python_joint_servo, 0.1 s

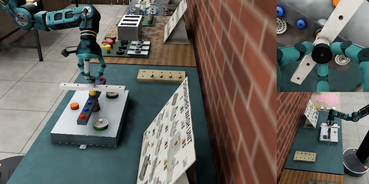R joints 31 35 66 -40 -94 -102, 469 -314 1000, 0 0 -100, 42 91 0, 31, tips 0 -26 151, 19 11 152, -20 11 152. Torso joints 840. Base. Camera 293 -1339 1504, 30 82 -49, 94 -35 0
arm.servo_j([0.541, 0.607, 1.155, -0.694, -1.648, -1.773])
arm.gripper.move(0.031)
arm.move_thumb(0.000, -0.026, 0.151)
arm.move_index(0.019, 0.011, 0.152)
arm.move_middle(-0.020, 0.011, 0.152)
torso.move(0.840)
base.move(0.000, 0.000, 0.000)

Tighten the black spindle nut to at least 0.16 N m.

arm.servo_j([0.543, 0.608, 1.155, -0.696, -1.653, -1.770])
arm.gripper.move(0.039)
arm.move_thumb(0.000, -0.031, 0.152)
arm.move_index(0.025, 0.015, 0.151)
arm.move_middle(-0.025, 0.014, 0.152)
